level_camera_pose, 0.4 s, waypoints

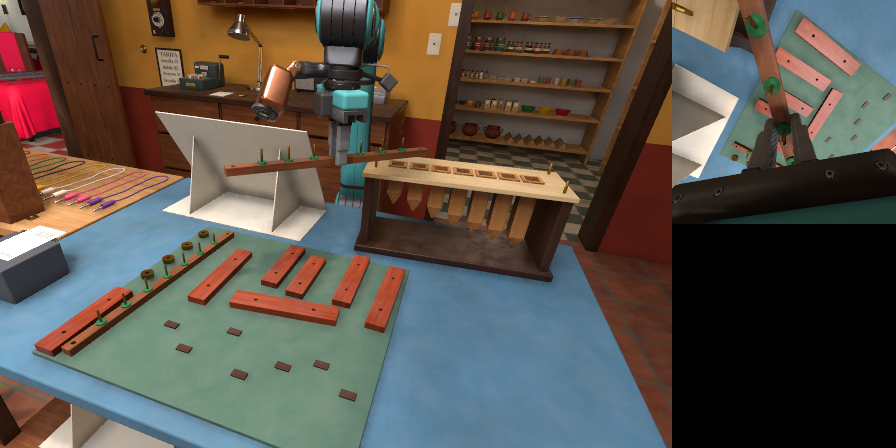R 13 207 661, -1 100 0, 44 0 -90, 17. Base. Camera 1248, 2 47 88, 100 -4 0
R503552415499600500544500410017 B500500500

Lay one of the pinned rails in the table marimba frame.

R544549426500600500501500400010
